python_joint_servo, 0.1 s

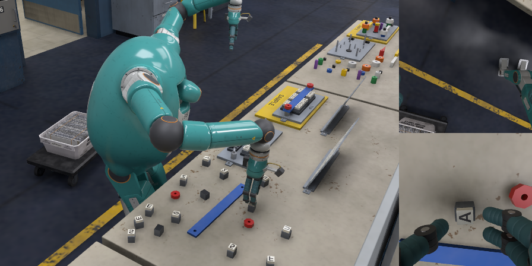R joints 70 87 -63 108 93 -81 144, 427 -378 59, -1 -1 -100, -29 -96 1, 35, tips 0 -26 146, 12 26 147, -12 26 147. L joints -25 93 62 106 -76 114 -73, 276 517 248, 1 0 -100, 3 -100 0, 126, tips 0 75 145, 12 -74 147, -12 -74 147. Torso joints 470. Base. Camera 375 -1540 954, -10 86 -51, 99 14 4
right.servo_j([1.219, 1.526, -1.101, 1.878, 1.622, -1.407, 2.513])
right.gripper.move(0.035)
right.move_thumb(0.000, -0.026, 0.146)
right.move_index(0.012, 0.026, 0.147)
right.move_middle(-0.012, 0.026, 0.147)
left.servo_j([-0.431, 1.628, 1.086, 1.857, -1.328, 1.986, -1.267])
left.gripper.move(0.126)
left.move_thumb(0.000, 0.075, 0.145)
left.move_index(0.012, -0.074, 0.147)
left.move_middle(-0.012, -0.074, 0.147)
torso.move(0.470)
base.move(0.000, 0.000, 0.000)

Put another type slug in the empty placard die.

right.servo_j([1.215, 1.521, -1.103, 1.878, 1.615, -1.402, 2.515])
right.move_thumb(0.000, -0.025, 0.146)
right.move_middle(-0.012, 0.025, 0.147)
